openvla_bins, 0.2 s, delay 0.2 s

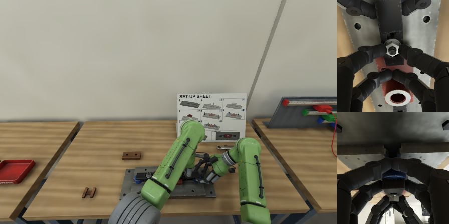R 147 300 706, -65 62 43, 2 58 -81, 0, tips 18 -7 142, 18 5 141, -18 21 146, -18 -19 146. L 67 273 686, -7 81 58, -10 58 -81, 12, tips 19 13 147, 18 -15 147, -18 -7 144, -18 6 144. Base. Camera 708, 0 -81 -58

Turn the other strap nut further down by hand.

128 128 128 128 128 128 8 128 134 125 128 119 125 128 120 124 128 136 124 133 126 132 128 200 179 0 128 129 128 128 127 128 128 127 129 128 129 129 128 128 128
